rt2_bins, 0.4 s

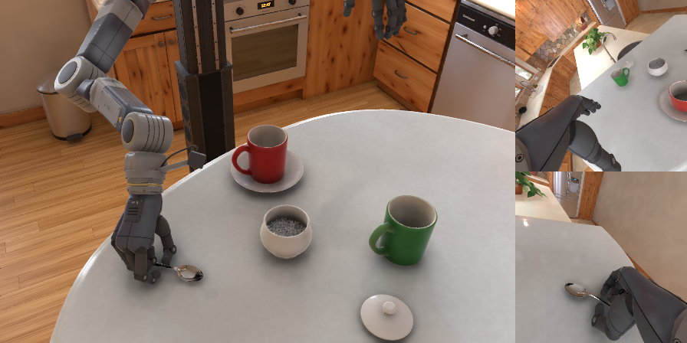R 709 -381 -2, 27 14 -95, 68 -73 8, 6, tips 17 32 106, 18 62 107, 6 43 74, -10 40 66, -21 39 60. L 524 121 274, 0 0 -100, -100 0 0, 96, tips 15 12 123, 21 -106 124, 4 -106 125, -13 -107 122, -28 -104 102. Camera 1229 -448 640, -69 33 -64, 44 90 -1

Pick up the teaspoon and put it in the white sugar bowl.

0 128 129 128 128 128 128 255 128 130 128 128 122 128 128 128 128 128 128 128 128 128 128 128 128 128 128 128 128 0 128 128 128 128 128 128 128 128 128 128 128 128 128 128 128
